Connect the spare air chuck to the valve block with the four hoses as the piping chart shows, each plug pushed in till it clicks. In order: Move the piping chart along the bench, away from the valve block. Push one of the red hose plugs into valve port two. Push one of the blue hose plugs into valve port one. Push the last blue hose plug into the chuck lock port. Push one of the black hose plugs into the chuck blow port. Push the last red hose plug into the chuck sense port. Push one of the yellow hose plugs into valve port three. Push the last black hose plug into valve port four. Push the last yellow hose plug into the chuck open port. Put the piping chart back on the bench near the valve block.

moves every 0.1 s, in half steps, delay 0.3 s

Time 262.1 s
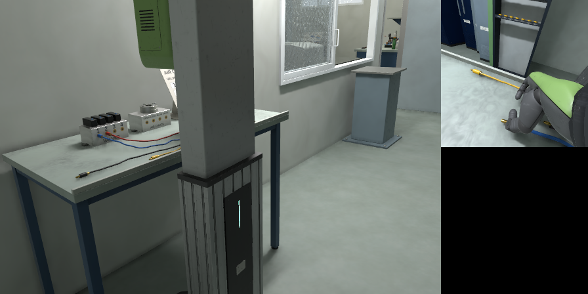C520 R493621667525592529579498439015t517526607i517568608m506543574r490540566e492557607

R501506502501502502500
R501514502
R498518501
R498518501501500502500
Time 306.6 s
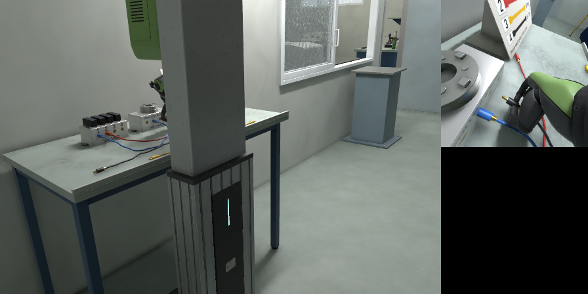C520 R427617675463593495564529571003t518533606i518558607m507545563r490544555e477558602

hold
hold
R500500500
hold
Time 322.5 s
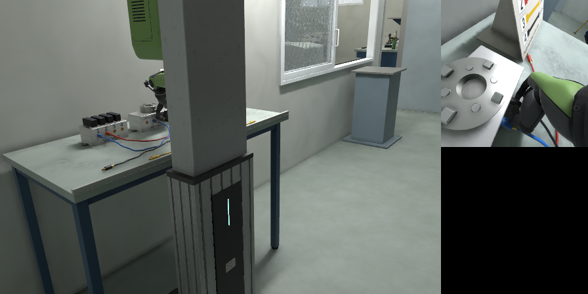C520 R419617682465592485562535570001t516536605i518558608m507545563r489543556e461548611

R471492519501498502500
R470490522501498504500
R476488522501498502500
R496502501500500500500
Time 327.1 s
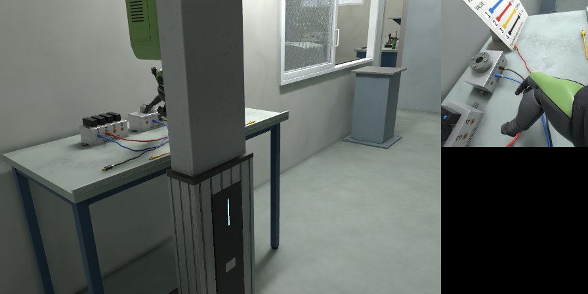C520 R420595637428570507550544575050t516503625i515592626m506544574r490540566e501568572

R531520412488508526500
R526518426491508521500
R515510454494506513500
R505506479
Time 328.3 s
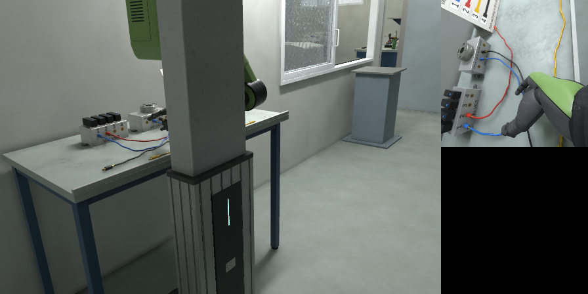C520 R429599606410542509538566565051t515502624i515592626m506544574r490540566e522560539

R500498500
R500492500e500492500
R500486500e500484500
R500486500e500484500
hold
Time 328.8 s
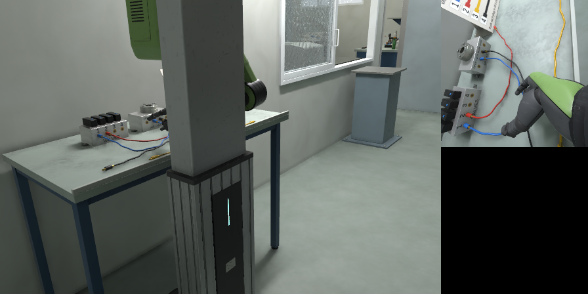C520 R429599605410542509538566565051t515502624i515592626m506544574r490540566e522560539

hold
hold
hold
B500500498
B498500492
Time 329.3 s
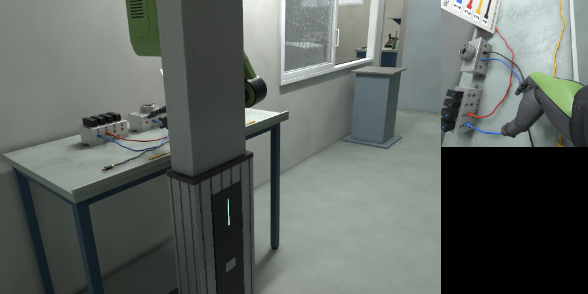C520 R429597605410542509538566565051t515502624i515592626m506544574r490540566e522557539

B496500482
B494500472
R504500499 B493500463
B491500455
B489501447
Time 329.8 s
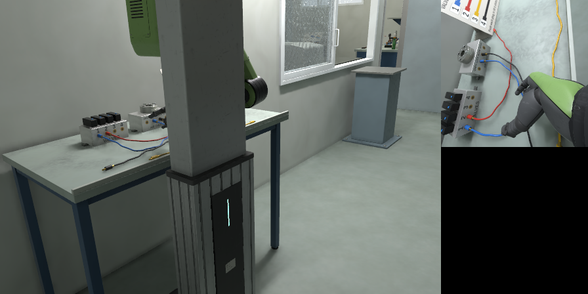C520 R432597606410542511539566564051t515502624i515592626m506544574r490540566e523558537

B487501439
R502498499 B486501433
B485501429
B485501423
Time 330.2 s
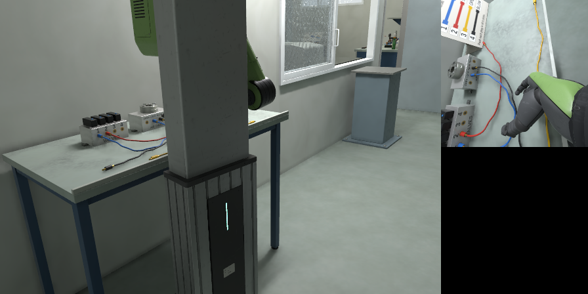C520 R447597607412542523547566558051t515502624i515592626m506544574r490540566e528557528

R500500500 B484501419
B483501416
B482502415
B483502414
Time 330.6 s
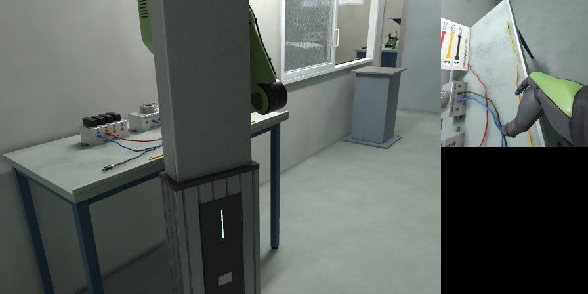C520 R471597605419542540558566547051t515502624i515592626m506544574r490540566e534557511

B483502416
B484502419
B485502422
B486502426
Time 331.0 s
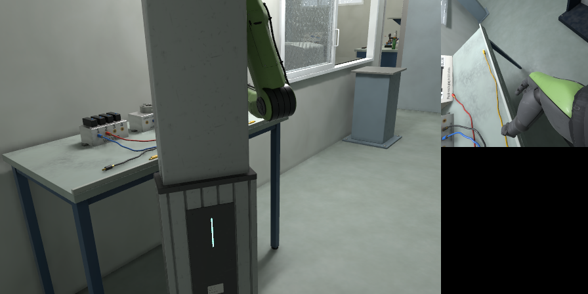C520 R499597596431542559568566532051t515502624i515592626m506544574r490540566e537557489

B486501431
B487501437
B489501444
R499500502 B491501452
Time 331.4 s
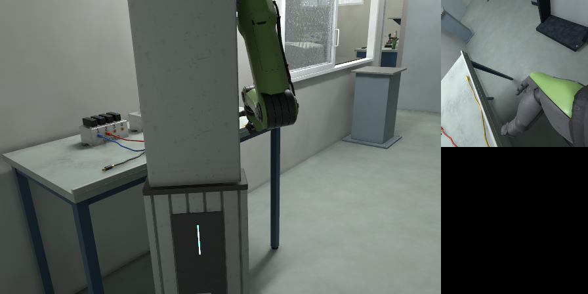C520 R521597583446542573573566515051t515502624i515592626m506544574r490540566e534557470

B493501461
B495501469
R500500502 B497501479
R498500502 B498501488
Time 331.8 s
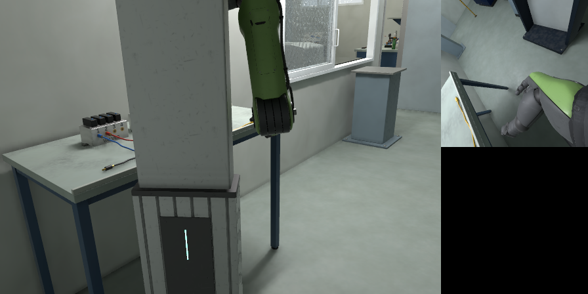C520 R535597569459542581575566503051t515502624i515592626m506544574r490540566e530557456

B503501495
B514501499
B527501498
B539500492
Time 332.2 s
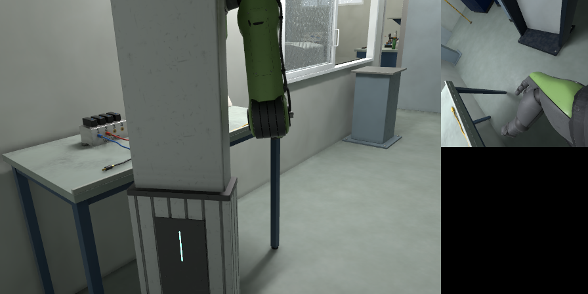C520 R540597564464542583575566499051t515502624i515592626m506544574r490540566e527557451

B549500489
B558499491
B563499492
B567499493
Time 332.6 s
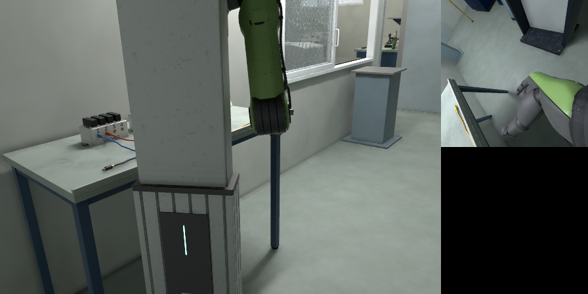C520 R540596572462542583575566500051t515502624i515592626m506544574r490540566e529557461

B568499495
B567498495
B562498496
B556498498
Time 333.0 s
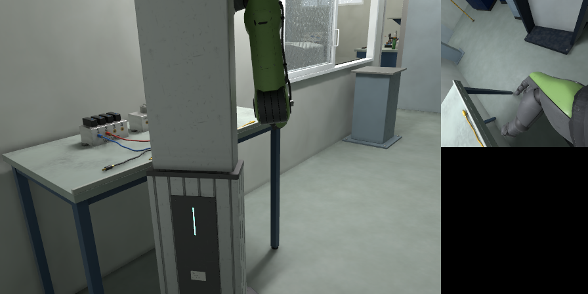C520 R545597599463542583575566500051t515502624i515592626m506544574r490540566e534557486

B547499500
B536499500
B523499501
R499498496 B511499501
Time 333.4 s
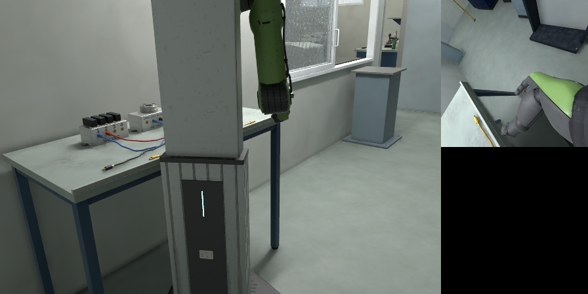C520 R550597622464543583575566499051t515502624i515592626m506544574r490540566e538557511

B503499505
B500499511
B501499520
B502499527
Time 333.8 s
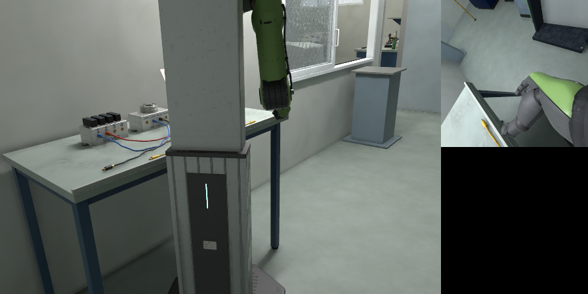C520 R553597635464543583575566499051t515502624i515592626m506544574r490540566e540557522

B503499534
B503499541
R498500500 B504499548
B505499554
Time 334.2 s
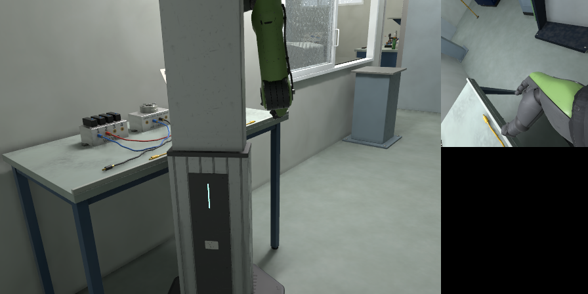C520 R549597637460542581575566502051t515502624i515592626m506544574r490540566e542557524

B506499560
B506499566
R499500502 B506499571
B507499575
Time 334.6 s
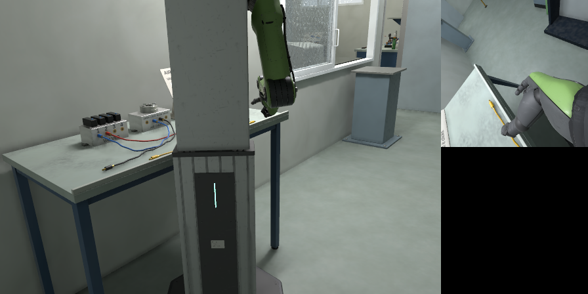C520 R540597645451542577574566510051t515502624i515592626m506544574r490540566e545558533

R498498499 B507499580
B508499584
B508499587
B509499589
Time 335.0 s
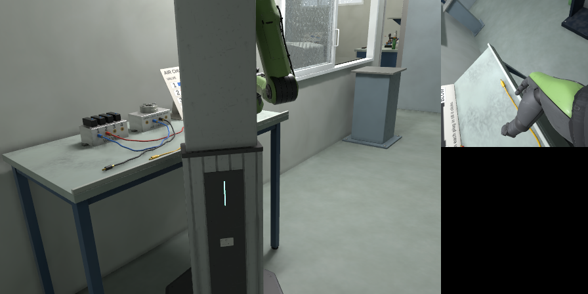C520 R520597656436542564570566526051t515502624i515592626m506544574r490540566e549558546

B508499592
R499500499 B509499593
B509499593
B509499592
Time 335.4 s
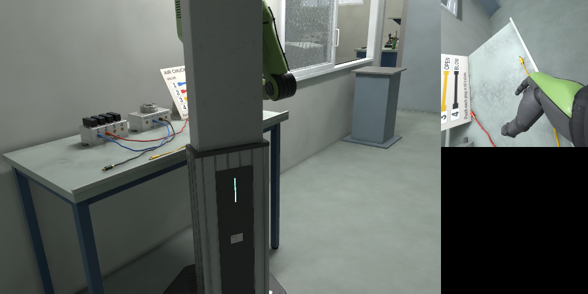C520 R496597663423542548562566542051t515502624i515592626m506544574r490540566e549558563

B508499592
B509499589
B509499586
B508499584
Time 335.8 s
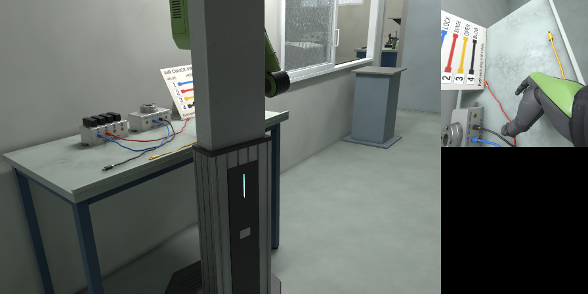C520 R469597663413542527550566556051t515502624i515592626m506544574r490540566e546558580

B508499580
B508499574
B507499569
B506499564
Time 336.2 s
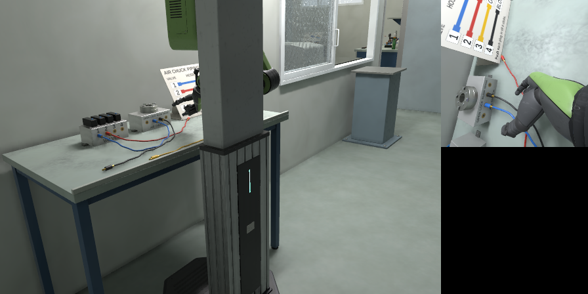C520 R447597659410542508537566565051t515502624i515592626m506544574r490540566e539558595

B506499556
R502500500 B506499549
B505499542
B503499535
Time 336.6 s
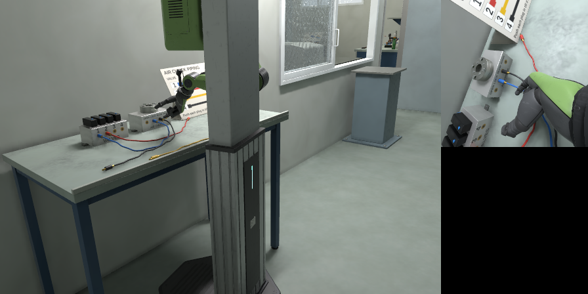C520 R425597649410542488522566571051t515502624i515592626m506544574r490540566e530558606

B502498527
B502498518
R502498500 B502498509
hold
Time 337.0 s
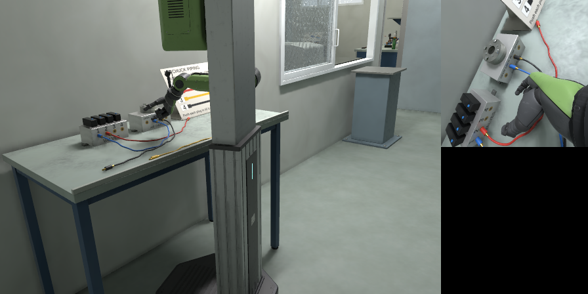C520 R415597643412542478514566573051t515502624i515592626m506544574r490540566e524558612

hold
hold
hold
R511502520502502492500 B500500500
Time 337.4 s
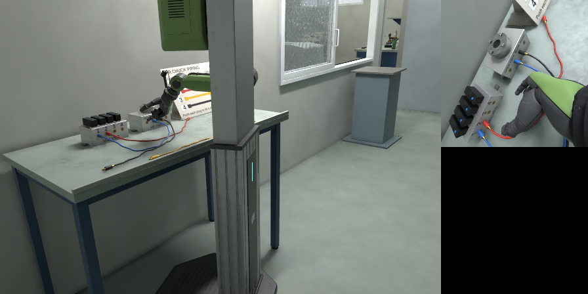C520 R411597639413542474510566574051t515502624i515592626m506544574r490540566e522558613

R520504543505504482500
R530504565507506472500
R535504575509510466500
R539504580511512466500
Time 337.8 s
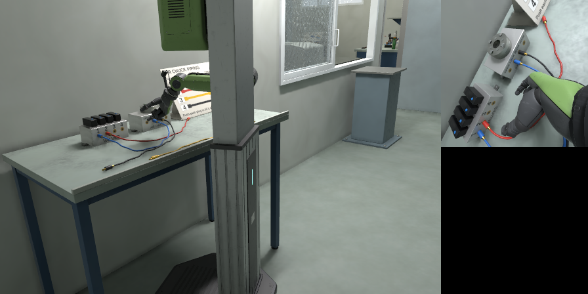C520 R412597641414544474512566574051t515502624i515592626m506544574r490540566e522557615

R537506576511514466500
R535506573511516466500
R535506573511516466500
R535506573511518466500
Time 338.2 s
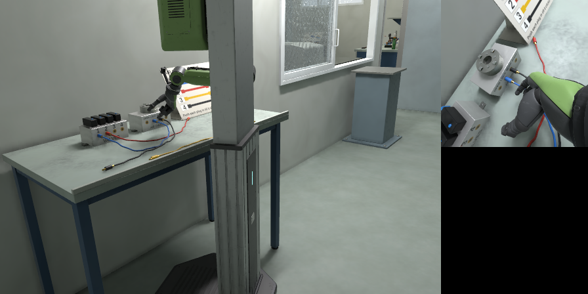C520 R419599655424563482529557577051t515502624i515592626m506544574r490540566e522555633

R533506571511518466500
R533504569511520466500
R533504567509520468500
R531504567509522468500
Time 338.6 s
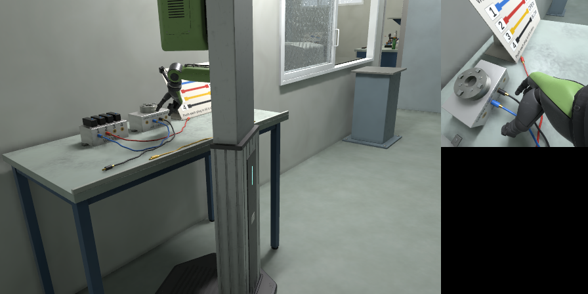C520 R426600668437578494547544577051t515502624i515592626m506544574r490540566e517554645

R531506567507522470500
R531506569507524470500
R533506567505526470500
R533504569505526472500
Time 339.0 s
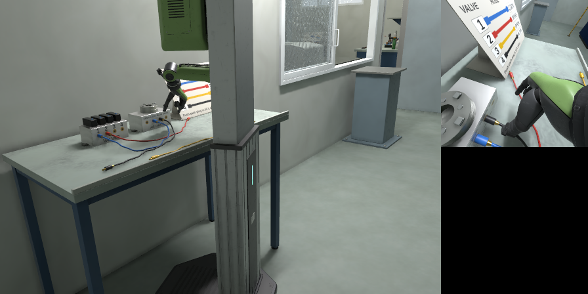C520 R435602684459591509568523570051t515502624i515592626m506544574r490540566e510554652

R535504569505528474500
R535506569505530476500
R535508569503530476500
R537514573503530480500
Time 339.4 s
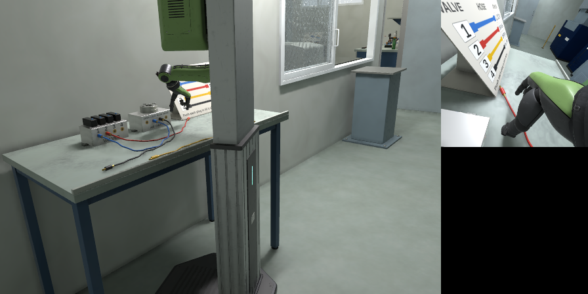C520 R442604699481597518582505557051t515502624i515592626m506544574r490540566e502553659

R537522571503530484500
R526532549500524492500
R513538523498514498500
R504526504
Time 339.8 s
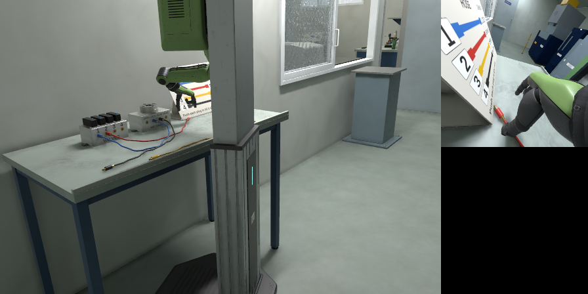C520 R450607713501598522592490538051t515502624i515592626m506544574r490540566e493552664

R502510498
R500500498
hold
hold
